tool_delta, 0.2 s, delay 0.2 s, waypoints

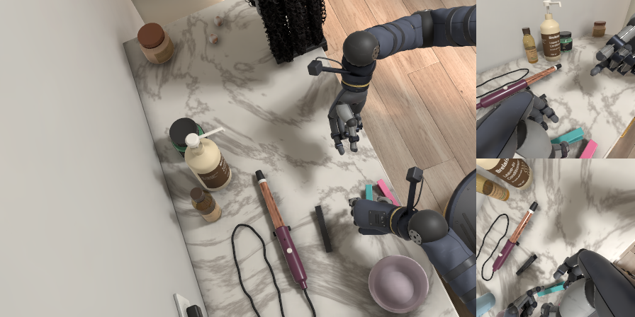R 0 1194 533, 9 38 -92, -46 84 30, 27, tips 15 17 124, 15 76 126, 7 43 74, -10 40 66, -21 39 60. L 39 1280 436, 2 85 52, 100 0 -4, 20, tips 15 -22 125, 15 -71 126, 6 -43 74, -10 -40 66, -21 -40 59. Camera 1338, -19 90 40, 98 20 0

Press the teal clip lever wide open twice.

R500500500500500500499t500500500i500500500m500500500r500500500l501500499 L495501521500500499499t500500500i500500500m500500500r500501499l500500500
